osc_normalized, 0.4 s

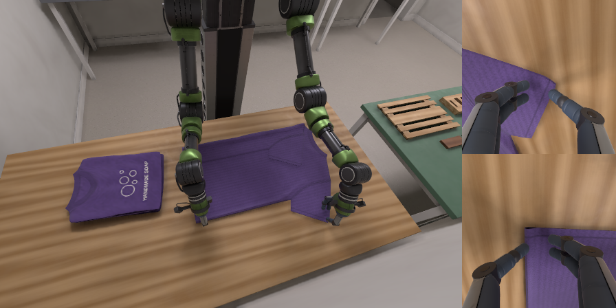R 647 -309 835, 0 0 -100, -99 -11 0, 30, tips 0 -24 145, 12 23 146, -12 23 146. L 784 192 835, -1 0 -100, 94 -34 -1, 30, tips 0 24 146, 12 -23 147, -12 -23 147. Base. Camera 892 -325 1663, -49 22 -84, 29 95 8

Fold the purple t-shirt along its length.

[-0.016, -0.007, -0.086, 0.000, 0.000, 0.000, 0.52, 0.000, 0.000, 0.000, 0.000, 0.000, 0.000, 0.000, 0.000, 0.000, 0.009, 0.026, -0.088, 0.000, 0.000, 0.000, 0.53, 0.000, 0.000, 0.000, 0.000, 0.000, 0.000, 0.000, 0.000, 0.000, 0.000, 0.000, 0.000]
